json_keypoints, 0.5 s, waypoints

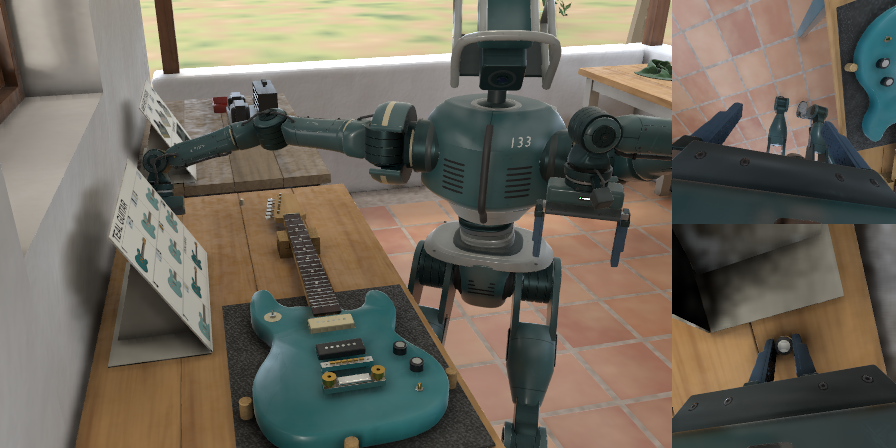R 155 -767 17, 33 17 -93, 46 -89 0, 23. L 378 176 245, 0 0 -100, 0 -100 0, 110. Base. Camera 1404 114 745, -86 -29 -42, -32 95 -2
{"right": {"points": [114.6, -787.1, 128.4, 144.5, -747.3, 17.1, 164.7, -785.8, 17.2]}, "left": {"points": [377.7, 176.2, 365.2, 377.8, 111.1, 245.2, 377.6, 241.1, 245.1]}, "base": [0.0, 0.0, 0.000]}

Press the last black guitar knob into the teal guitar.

{"right": {"points": [91.2, -775.5, 212.0, 124.5, -744.1, 100.6, 134.9, -761.2, 100.7]}, "base": [0.0, 0.1, 0.000]}
